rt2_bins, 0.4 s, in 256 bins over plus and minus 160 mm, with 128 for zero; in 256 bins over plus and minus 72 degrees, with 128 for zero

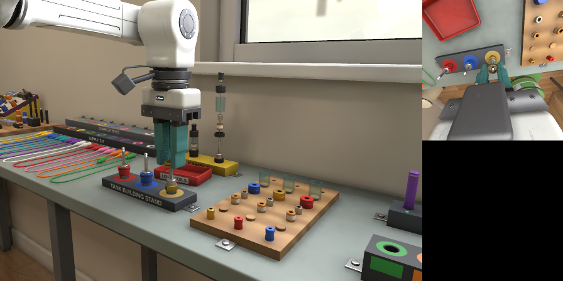R 656 333 82, -1 0 -100, 7 -100 0, 23. Base. Camera 277 -80 246, 74 63 -23, 65 -76 2

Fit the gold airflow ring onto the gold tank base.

0 128 128 114 128 128 128 203 128 128 128
